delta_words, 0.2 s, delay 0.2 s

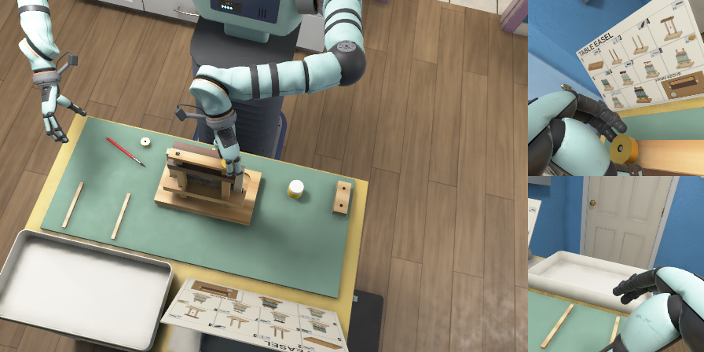R -396 1092 603, 54 79 -31, -35 -13 -93, 79, tips 13 -7 104, 20 85 105, 5 85 105. L 1 994 467, 0 100 1, -49 -1 87, 34, tips 12 -16 104, 20 -63 105, 5 -63 105. Base. Camera 1312, 8 91 40, 100 -9 0

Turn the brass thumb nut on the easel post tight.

R right 0 open 1t500500500i500500500m500501500 L up 2 away 1 cw 13 close 14t500493500i499508500m500509500 B500500500
